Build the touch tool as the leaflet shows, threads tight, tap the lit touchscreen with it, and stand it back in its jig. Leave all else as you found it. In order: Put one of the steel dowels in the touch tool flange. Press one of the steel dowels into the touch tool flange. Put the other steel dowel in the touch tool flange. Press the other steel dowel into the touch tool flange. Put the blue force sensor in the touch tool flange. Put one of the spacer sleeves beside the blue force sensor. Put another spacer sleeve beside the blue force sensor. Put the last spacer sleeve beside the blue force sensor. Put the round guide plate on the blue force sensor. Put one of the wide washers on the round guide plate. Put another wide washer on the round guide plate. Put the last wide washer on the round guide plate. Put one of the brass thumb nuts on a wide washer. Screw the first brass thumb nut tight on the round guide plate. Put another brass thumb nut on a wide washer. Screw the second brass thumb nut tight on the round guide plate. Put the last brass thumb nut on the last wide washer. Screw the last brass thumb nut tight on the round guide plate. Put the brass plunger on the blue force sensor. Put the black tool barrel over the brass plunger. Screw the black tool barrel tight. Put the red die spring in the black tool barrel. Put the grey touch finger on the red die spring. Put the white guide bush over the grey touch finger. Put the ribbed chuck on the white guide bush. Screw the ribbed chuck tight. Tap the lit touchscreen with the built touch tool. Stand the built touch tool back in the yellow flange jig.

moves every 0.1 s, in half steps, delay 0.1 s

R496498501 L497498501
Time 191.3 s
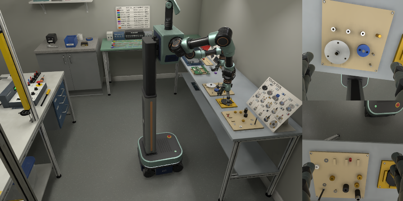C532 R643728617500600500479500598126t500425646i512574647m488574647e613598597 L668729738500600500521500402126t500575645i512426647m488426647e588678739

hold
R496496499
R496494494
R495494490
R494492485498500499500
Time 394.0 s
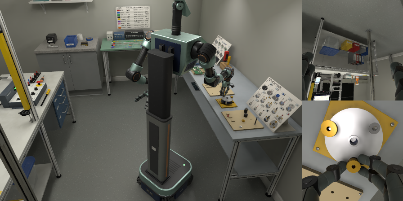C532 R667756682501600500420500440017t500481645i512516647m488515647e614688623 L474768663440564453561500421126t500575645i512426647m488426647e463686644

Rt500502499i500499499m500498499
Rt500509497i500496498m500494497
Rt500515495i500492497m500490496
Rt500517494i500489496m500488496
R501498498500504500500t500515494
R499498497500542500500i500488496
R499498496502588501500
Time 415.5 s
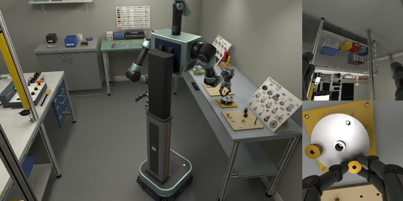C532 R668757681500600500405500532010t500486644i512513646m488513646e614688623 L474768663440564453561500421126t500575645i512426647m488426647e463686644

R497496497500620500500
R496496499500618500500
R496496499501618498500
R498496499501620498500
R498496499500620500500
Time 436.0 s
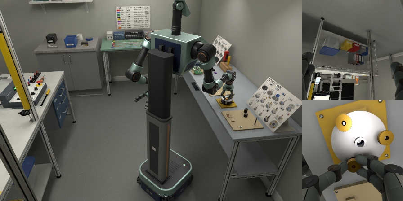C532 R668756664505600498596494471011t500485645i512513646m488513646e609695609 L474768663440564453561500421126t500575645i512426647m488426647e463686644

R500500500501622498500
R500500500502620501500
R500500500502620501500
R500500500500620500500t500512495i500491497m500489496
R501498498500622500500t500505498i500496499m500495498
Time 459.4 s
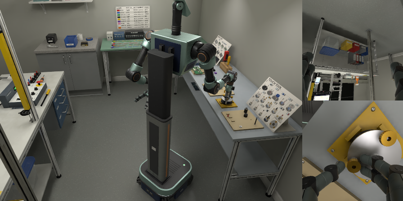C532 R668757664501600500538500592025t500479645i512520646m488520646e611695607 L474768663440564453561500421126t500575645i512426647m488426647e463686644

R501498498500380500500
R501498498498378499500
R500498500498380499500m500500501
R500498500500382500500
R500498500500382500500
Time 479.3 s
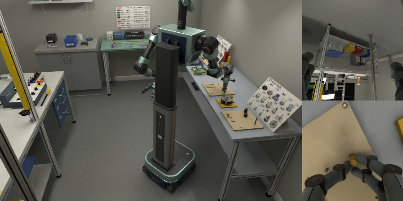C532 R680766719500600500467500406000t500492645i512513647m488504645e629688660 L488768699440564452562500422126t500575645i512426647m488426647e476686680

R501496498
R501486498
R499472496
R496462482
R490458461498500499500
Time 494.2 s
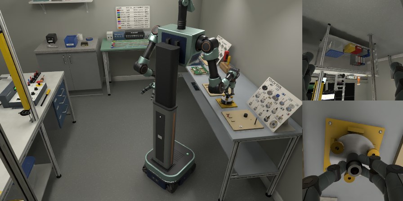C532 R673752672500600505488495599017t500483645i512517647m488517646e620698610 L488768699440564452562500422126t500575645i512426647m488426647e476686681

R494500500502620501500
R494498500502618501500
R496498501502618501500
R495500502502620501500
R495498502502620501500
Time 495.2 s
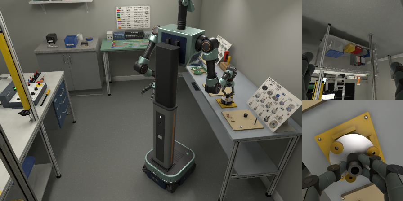C532 R672752673505600499589495456017t500483645i512517647m488517646e616700615 L488768699440564452562500422126t500575645i512426647m488426647e476686681

R501498503500620500500
R501498503500620500500
R501498503500622500500t500512495i500489496m500489496
R502498501502620501500t500505499i500496499m500496499
R503498499500616500500t500499500i500501500m500501500
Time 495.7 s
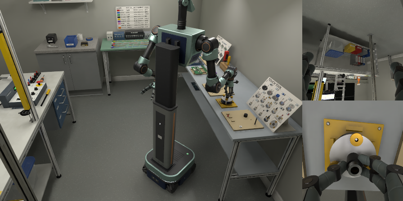C532 R672752674501600495505495400017t500483645i512517647m488517646e618699618 L488768699440564452562500422126t500575645i512426647m488426647e476686681

R501498498500582500500t500498500i500502500m500502500
R500500500500536500500t500497500i500503500m500503500
Rt500496500i500504500m500504500
Rt500495500i500504500m500504500
R498498499m500502500
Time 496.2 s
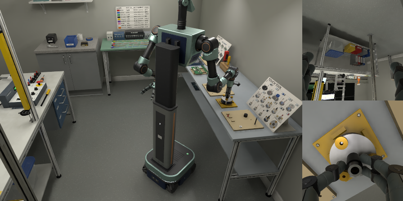C532 R673752674499600496458496409026t500479646i512521647m488522647e620699618 L488768699440564452562500422126t500575645i512426647m488426647e476686681

R498498499500486500500
R498498499501444498500
R496498499501402498500
R496498499500384500500
R496498499500380500500
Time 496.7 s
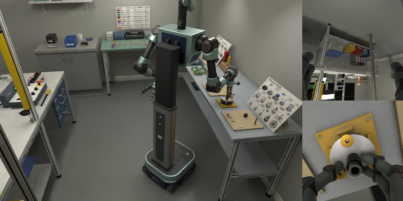C532 R672752674501600496503496400030t500476646i512523647m488523647e618699618 L488768699440564452562500422126t500575645i512426647m488426647e476686681

R499498497500380500500
R497500497500382500500
R499500497500380500500
R499500497500378500500
R499498497500382500500
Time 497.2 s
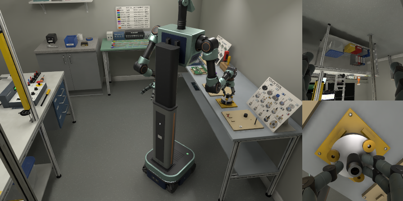C532 R672752673504600499589496454030t500476646i512523647m488523647e617699615 L488768699440564452562500422126t500575645i512426647m488426647e476686681

R499498497499380502500
R499498496499382502500
R501498496500382500500
R501500498500380500500
R500498500498380499500
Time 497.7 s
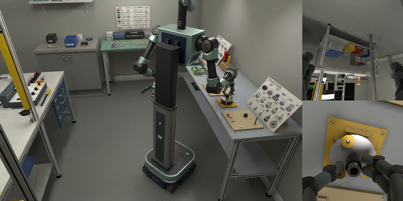C532 R672752673502600503576497565030t500476646i512523647m488523647e618699612 L488768699440564452562500422126t500575645i512426647m488426647e476686681

R501498498498382499500
R501498498498380499500
R501500498498382499500
R500498500498382499500
R500498500498380499500
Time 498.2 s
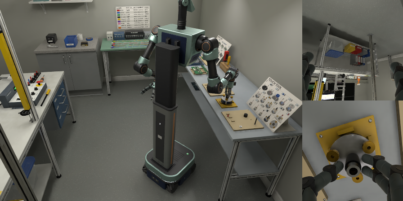C532 R672752673500600502491498600030t500476646i512523647m488523647e620698612 L488768699440564452562500422126t500575645i512426647m488426647e476686681

R500498500498380499500
R500500500498382499500
R500498500499380497500
R500498500499382497500
R499498502499378497500
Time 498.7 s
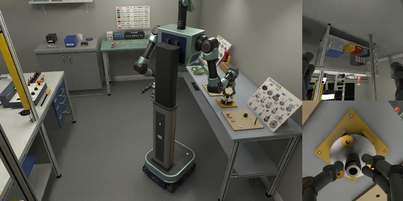C532 R673752673500600501409499542030t500476646i512523647m488523647e620699613 L488768699440564452562500422126t500575645i512426647m488426647e476686681

R499498502499378497500
R497498501501382498500
R498500499500388500500t500504500i500496500m500496500
R498500499500424500500t500506500i500494500m500495500
Rm500495500
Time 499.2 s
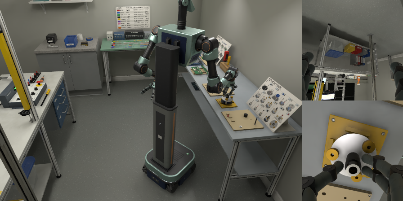C532 R673752673500600500420500440025t500479646i512521647m488520647e619699614 L488768699440565452562500422126t500575645i512426647m488426647e476686681

Rt500506500i500494500m500495500
R498498499500500500500t500501500i500494500m500495500
Ri500499499m500495500
Rt500505498i500496498m500498499
Rt500513496i500492497m500495498
Rt500518493i500488496m500490496
Rt500519492i500486495m500488495
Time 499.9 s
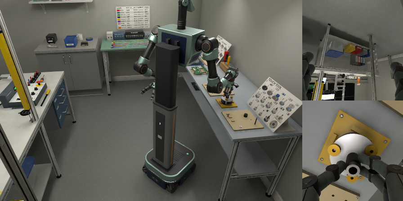C532 R673752673500600501421501438018t500481646i512517647m488516647e619699614 L488768699440564452562500422126t500575645i512426647m488426647e476686681

R499498497500506500500
R499498497500542500500
R499498497500586500500
R499498497500612500500
R499498497500620500500
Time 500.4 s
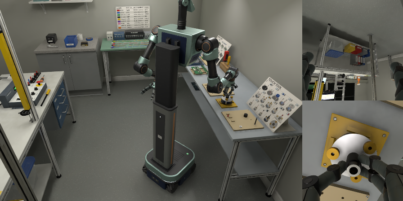C532 R673752673500600500404500473017t500482646i512517647m488515646e619699614 L488768699440564452562500422126t500575645i512426647m488426647e476686681

R499498497500622500500
R497498497502620501500
R497498497502620501500
R497498497500620500500
R496498499500620500500
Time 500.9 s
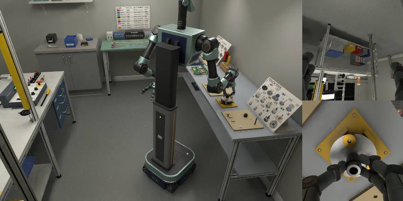C532 R673752673500600501430500572017t500483646i512517647m488515646e619699614 L488768699440564452562500422126t500575645i512426647m488426647e476686681

R496498499500618500500
R496498499502620501500
R496498499502620501500
R496498501502618501500
R496498501500618500500
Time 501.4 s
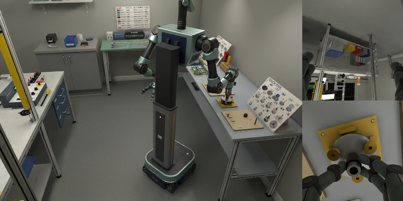C532 R673752672500600500529499596017t500483645i512517647m488515646e619699613 L488768699440564452562500422126t500575645i512426647m488426647e476686681

R496498501500620500500
R497498503500618500500
R497498503502618501500
R497498503502620501500
R497498501502620501500
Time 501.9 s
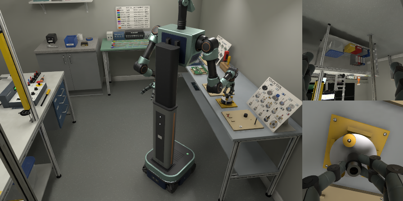C532 R672752673500600500598500521017t500483645i512517647m488516646e619699614 L488768699440565452562500422126t500575645i512426647m488426647e476686681

R499498502500618500500
R499498502500620500500
R499498502500620500500
R499498502502620501500
R501498503502618501500
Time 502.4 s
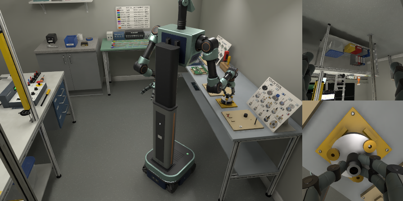C532 R672752673500600500566500425017t500483645i512517647m488516646e619699614 L488768699440565452562500422126t500575645i512426647m488426647e476686681

R502498501500622500500t500515494i500487495m500489496
R502498501500620500500t500507497i500494498m500495498
R500498500500620500500t500499500i500501500m500501500
R501498498500592500500t500498500i500502500m500502500
R501498498500546500500t500497500i500503500m500503500
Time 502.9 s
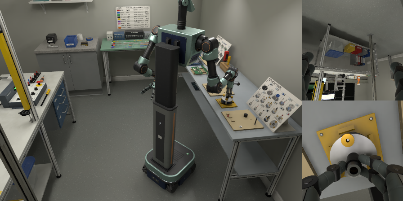C532 R672752673500600500468500405020t500481646i512518647m488517647e619699614 L488768699440565452562500422126t500575645i512426647m488426647e476686681

Rt500497500i500504500m500504500
Rt500496500i500504500m500505500
hold
hold
hold
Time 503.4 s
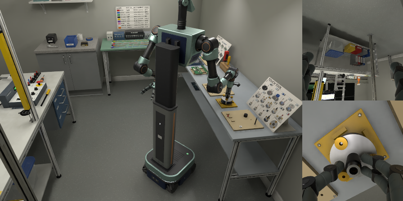C532 R673752673500600500458500409030t500476646i512523647m488523647e619699614 L488768699440564452562500422126t500575645i512426647m488426647e476686681

R498500499
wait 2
R499498497500492500500
R498498499500452500500
R498498499500410500500
R498500499500386500500
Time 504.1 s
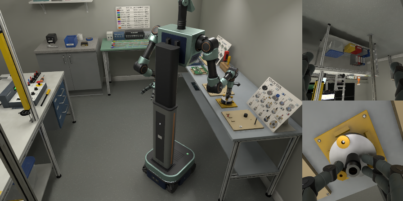C532 R672752673500600500488500401030t500476646i512523647m488523647e619699614 L488768699440565452562500422126t500575645i512426647m488426647e476686681

R498500499500380500500
R498498499501380498500
R498498499501382498500
R497498497498378499500
R497498497498382499500
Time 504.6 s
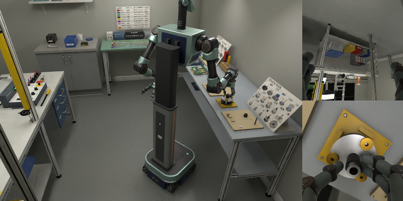C532 R672752673501600500581500442030t500476646i512523647m488523647e619699614 L488768699440564452562500422126t500575645i512426647m488426647e476686681

R498498499500382500500
R501500498500378500500
R501500498500380500500
R499498497500382500500
R499498497498382499500
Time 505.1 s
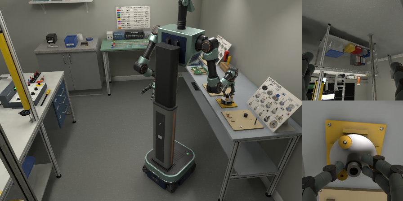C532 R672752673500600501590500543030t500476646i512523647m488523647e619699613 L488768699440564452562500422126t500575645i512426647m488426647e476686681

R499498497499380497500
R501498498500380500500
R501498498500382500500
R503500499500380500500
R500500500499380497500
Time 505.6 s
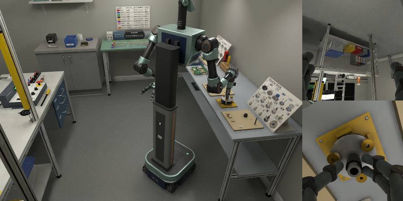C532 R672752672500600501507499600030t500476646i512523647m488523647e619699613 L488768699440565452562500422126t500575645i512426647m488426647e476686681

R500498500499378497500
R500498500498382499500
R500498500500382500500
R500498500500380500500
R500498500498382499500
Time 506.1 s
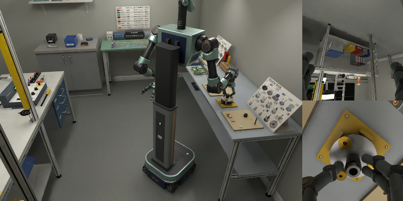C532 R673752673500600501416500554030t500476646i512523647m488523647e619699613 L488768699440564452562500422126t500575645i512426647m488426647e476686681

R500498500498382499500
R499500502500380500500
R499500502500380500500
R499498502501380498500t500503500i500497500m500498500
R498498499501414498500t500506500i500494500m500495500
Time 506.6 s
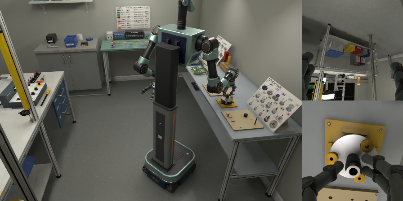C532 R673752673500600501412501452030t500476646i512523647m488523647e619699614 L488768699440564452562500422126t500575645i512426647m488426647e476686681

R498498499m500495500
R498498499498492499500t500506500i500494500m500495500
Rt500501500i500494500m500495500
R498500499500500500500i500494499m500495500
Rt500503499i500498499m500499500
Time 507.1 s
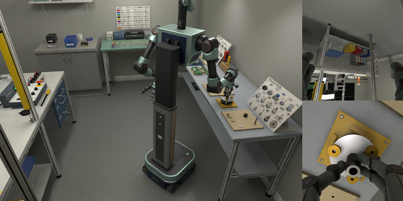C532 R673752673501600500421501438019t500480646i512516648m488517647e619699614 L488768699440564452562500422126t500575645i512426647m488426647e476686681

Rt500510496i500494497m500496498
R500498500t500516494i500490496m500492496
Rt500519492i500487495m500488495
hold
R498498499500534500500i500487495
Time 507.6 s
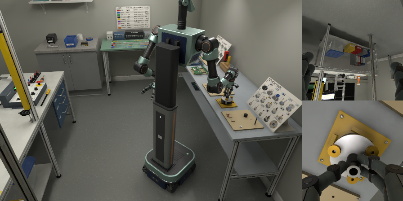C532 R673752673501600500421501438016t500483645i512515647m488516646e619699614 L488768699440564452562500422126t500575645i512426647m488426647e476686681

R499498497500580500500
R499498497502612501500t500514494i500489496m500490496
R499498497502620501500
R499498497500618500500t500517493i500487495m500488496
R499498497500618500500
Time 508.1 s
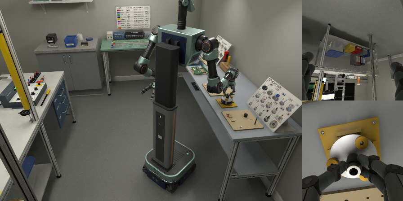C532 R673753673500600500402500521016t500483645i512515647m488516646e619699614 L488768699440564452562500422126t500575645i512426647m488426647e476686681

R498498499500622500500
R496498499502620501500
R496498499502618501500
R498498499502620501500
R498498499500622500500
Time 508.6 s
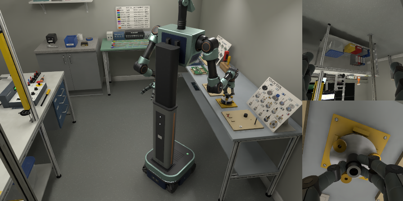C532 R672753672500600501472499596016t500483645i512515647m488516646e619699613 L488768699440564452562500422126t500575645i512426647m488426647e476686681

R498498499500620500500
R498498499500620500500
R498498499502618501500
R498498499502620501500
R498498499502620501500
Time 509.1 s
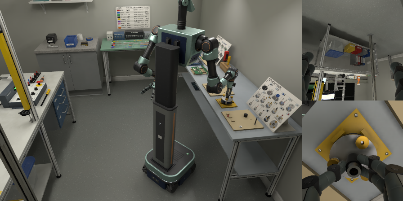C532 R672753673501600501570499571016t500483645i512515647m488516646e619699613 L488768699440564452562500422126t500575645i512426647m488426647e476686681

R498498499500620500500
R498498499500620500500
R498498499500620500500
R500498500502622501500
R500498500502618501500
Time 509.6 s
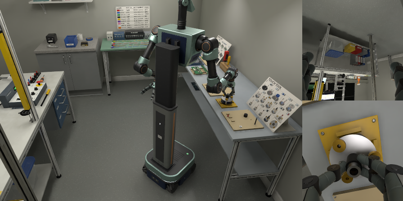C532 R672753673501600500596499472016t500483645i512515647m488516646e619699614 L488768699440564452562500422126t500575645i512426647m488426647e476686681

R498498499502618501500
R498498499500620500500
R500498500500622500500
R501498498502622501500
R499498497502618501500t500508497i500493498m500494498
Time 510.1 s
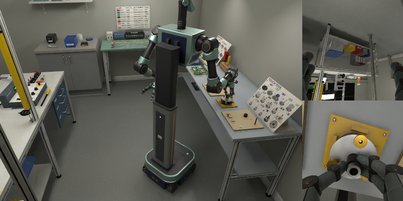C532 R672753673501600500522500402016t500483645i512515647m488516646e619699614 L488768699440564452562500422126t500575645i512426647m488426647e476686681

R499498497502618501500t500501500i500500501m500499500
R498498499500598500500t500499500i500502500m500502500
R498498499500554500500t500498500i500503500m500503500
Rt500497499i500504499m500504499
Rt500495500i500506500m500505500
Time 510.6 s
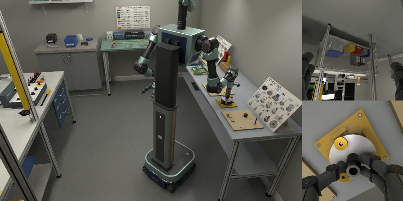C532 R673753673501600500458501409022t500480646i512519647m488519646e619699614 L488768699440564452562500422126t500575645i512426647m488426647e476686681

hold
R500498500500496500500
R500498500500462500500t500499500
R498498499500416500500m500501500
R498498499500388500500
